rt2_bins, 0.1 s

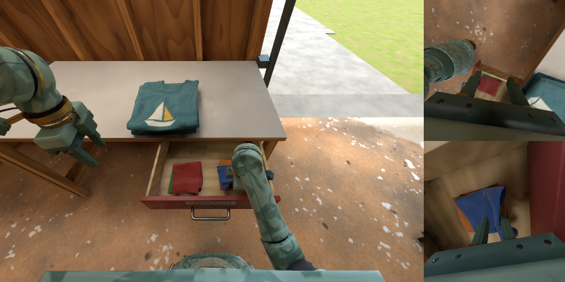R 417 -93 745, 18 1 -98, -98 1 -18, 25. L 392 303 971, 0 0 -100, 98 18 0, 56. Base. Head 0 52. Camera 171 0 1296, 62 0 -78, 0 -100 0

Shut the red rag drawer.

0 128 128 129 128 128 128 198 128 128 128 128 128 128 124 128 128 128 128 128
